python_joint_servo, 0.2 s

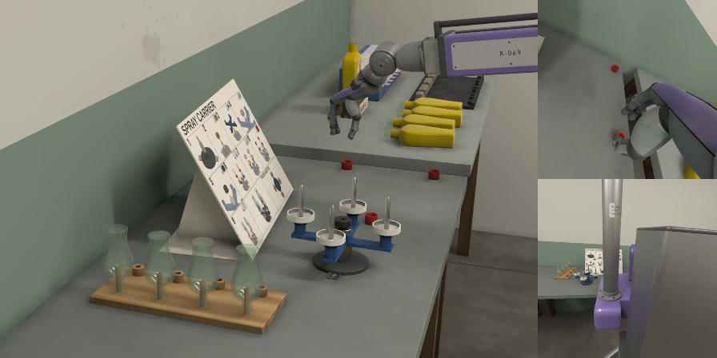R joints 10 80 21 -16 -46 28, 639 -129 112, 0 0 -100, 86 -50 0, 37, tips 15 21 122, 24 73 123, 6 74 123, -8 31 79, -18 32 70. Torso joints 701. Base. Camera 207 1932 720, 27 -90 -33, -96 -30 2
arm.servo_j([0.179, 1.395, 0.021, -0.284, -0.801, 0.484])
arm.gripper.move(0.037)
arm.move_thumb(0.015, 0.021, 0.122)
arm.move_index(0.024, 0.073, 0.123)
arm.move_middle(0.006, 0.074, 0.123)
arm.move_ring(-0.008, 0.031, 0.079)
arm.move_little(-0.018, 0.032, 0.070)
torso.move(0.701)
base.move(0.000, 0.000, 0.000)

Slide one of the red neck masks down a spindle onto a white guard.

arm.servo_j([0.255, 1.342, 0.029, -0.247, -0.730, 0.405])
arm.move_ring(-0.008, 0.031, 0.078)
